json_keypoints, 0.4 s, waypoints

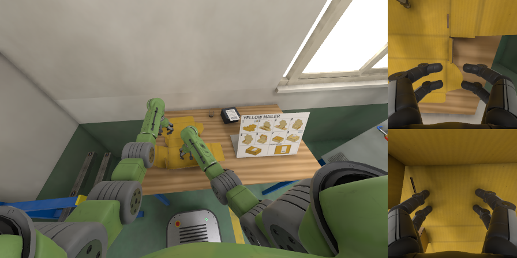R 495 -33 17, 1 0 -100, 0 100 0, 87, tips 19 -51 146, 18 52 146, -18 51 147, -18 -52 146. L 646 129 96, 0 0 -100, -1 100 0, 34, tips 18 25 131, 18 -25 130, -18 -25 131, -18 25 130. Base. Head -7 53. Camera 103 -9 824, 60 -8 -80, -12 -99 0
{"right": {"points": [494.0, -33.7, 137.1, 495.5, -86.8, 16.9, 495.1, 20.3, 17.3], "thumb": [18.6, -51.3, 146.2], "index": [18.4, 51.9, 146.4], "middle": [-18.4, 51.1, 146.6], "ring": [-18.4, -51.6, 146.4]}, "left": {"points": [645.4, 129.3, 215.8, 645.3, 156.3, 95.8, 645.8, 102.4, 95.8], "thumb": [18.4, 25.0, 130.5], "index": [18.4, -24.8, 130.5], "middle": [-18.4, -25.0, 130.7], "ring": [-18.4, 25.0, 130.4]}, "base": [0.0, 0.0, 0.000], "head": [-0.124, 0.921]}

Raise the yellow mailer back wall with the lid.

{"right": {"points": [490.9, -35.8, 120.9, 490.4, -81.1, 0.6, 490.1, 11.0, 1.2], "thumb": [18.6, -51.9, 146.3], "index": [18.4, 38.9, 147.4], "middle": [-18.4, 50.9, 146.6], "ring": [-18.4, -34.6, 147.4]}, "left": {"points": [647.7, 127.0, 175.3, 647.6, 149.3, 55.4, 647.6, 104.8, 55.3], "thumb": [18.4, 18.9, 130.4], "index": [18.4, -18.5, 130.3], "middle": [-18.4, -18.1, 130.6], "ring": [-18.4, 18.2, 130.3]}, "base": [0.0, 0.1, 0.000]}
